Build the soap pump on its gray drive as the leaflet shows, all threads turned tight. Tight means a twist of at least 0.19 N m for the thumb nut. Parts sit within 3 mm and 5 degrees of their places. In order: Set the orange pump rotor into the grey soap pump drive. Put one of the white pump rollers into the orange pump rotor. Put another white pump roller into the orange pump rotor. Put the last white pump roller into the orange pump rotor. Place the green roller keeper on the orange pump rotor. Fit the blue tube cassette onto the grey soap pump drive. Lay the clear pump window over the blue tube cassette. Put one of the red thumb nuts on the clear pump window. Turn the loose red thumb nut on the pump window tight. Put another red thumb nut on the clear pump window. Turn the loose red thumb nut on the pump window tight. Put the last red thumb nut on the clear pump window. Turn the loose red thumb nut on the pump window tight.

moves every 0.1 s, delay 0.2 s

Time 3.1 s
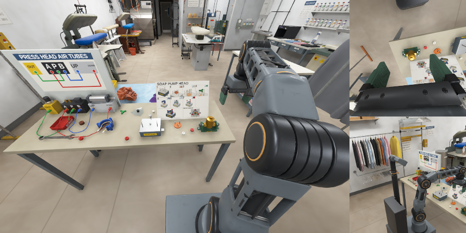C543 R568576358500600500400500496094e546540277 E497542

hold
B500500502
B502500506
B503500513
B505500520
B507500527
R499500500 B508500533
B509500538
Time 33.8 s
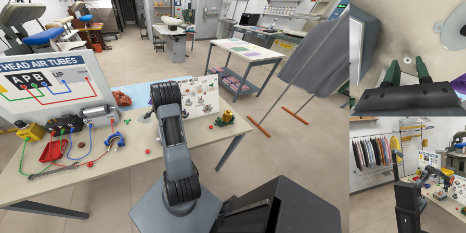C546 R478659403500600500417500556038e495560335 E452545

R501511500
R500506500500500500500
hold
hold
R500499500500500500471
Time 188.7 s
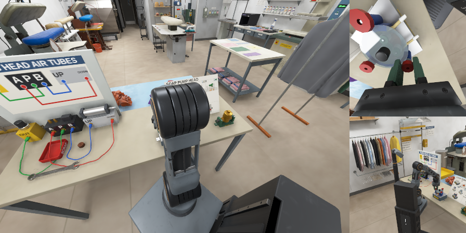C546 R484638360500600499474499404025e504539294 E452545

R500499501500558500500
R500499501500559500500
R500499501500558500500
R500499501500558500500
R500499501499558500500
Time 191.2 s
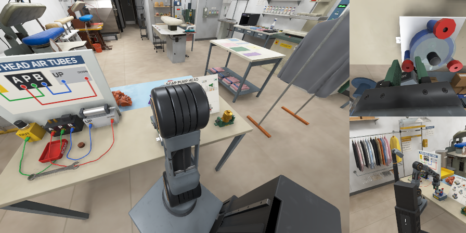C546 R484638360500600499586501550034e504539294 E452545

R500500500500442501500
R500500500500442501500
R501500500500442500500
R500500500500442500500
R500500500500442500500
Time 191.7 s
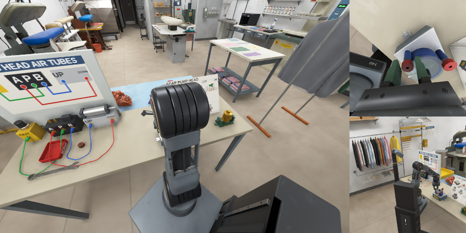C546 R484638360499600499505501600034e504539294 E452545

R500500500500443501500
R500500500500442501500
R500500500500442500500
R500500500500442500500
R500500500500443500500
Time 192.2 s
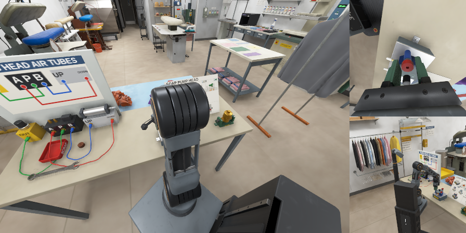C546 R484638360499600499416500554034e504539295 E452545

R500500500500442501500
R500500500500441501500
R500499500500442500500
R500499500500442500500
R500500500500442501500
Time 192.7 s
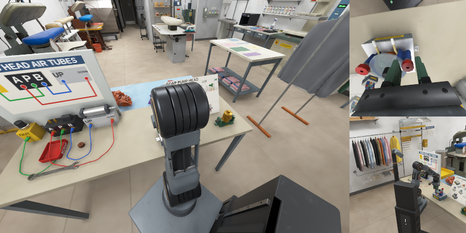C546 R484638360499600499411499455034e504539295 E452545

R500501500500442501500
R500500500501442500500
R500500500501442500500
R500500500500442500500
R500500500500442500500
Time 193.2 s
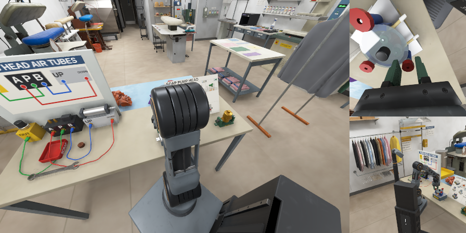C546 R484638360500600499494499400034e504539294 E452545

R500500500500442501500
R500500500500442501500
R500500500500442500500
R500500500500442500500
R500499500500445501500
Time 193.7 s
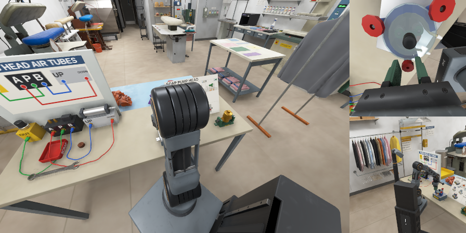C546 R484638360499600499583500445034e504539295 E452545

R500500501500466501500
hold
R500500500500498500500
R500499500500500500480
hold
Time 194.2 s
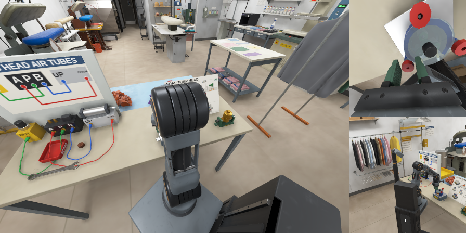C546 R484638360499600498600501504034e504539295 E452545

R500500500
hold
hold
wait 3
R500500500500523500500
R500500500500546499500
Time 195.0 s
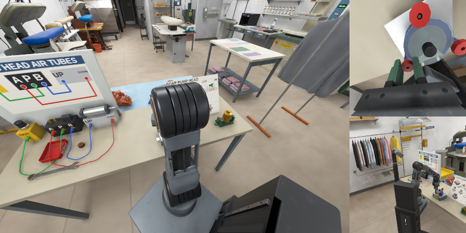C546 R484638360499600498600501504025e504539295 E452545

R500500500500557499500
R500500500500558499500
R500500500500558499500
R499500500500558499500
R499500500499558499500
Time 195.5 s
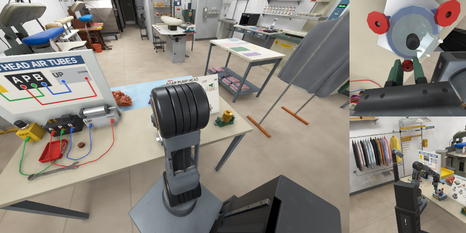C546 R484638360499600499577500436025e504539294 E452545

R499500500499558499500
R499500500499558500500
R499500501499558500500
R499500501499558500500
R499500501499558500500
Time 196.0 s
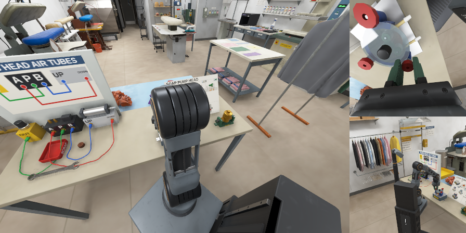C546 R484638360500600499483499401025e504539294 E452545

R499500501500558500500
R499500501500558500500
R499500502500558500500
R500500502499558500500
R500500502500558500500
